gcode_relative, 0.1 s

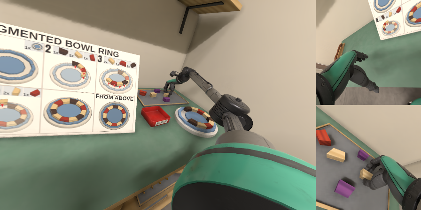R 538 -721 33, 0 1 -100, 93 -36 0, 24, tips 15 27 124, 24 65 125, 6 66 125, -10 40 66, -21 39 59. L 433 148 124, 0 0 -100, -100 0 0, 96, tips 15 12 123, 21 -106 124, 4 -106 125, -13 -107 122, -28 -104 102. Base. Head -52 18. Camera 199 -74 315, 45 -75 -48, -75 -61 25

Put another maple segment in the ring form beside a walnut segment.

T1 G91 G1 X0.2 Y0.0 Z6.4 A0.0 B0.0 C0.0 S6.8
T1 M100 (thumb) 0.0 2.5 -1.0
T1 M100 (index) -0.1 -1.2 -0.5
T1 M100 (middle) 0.0 -1.2 -0.6
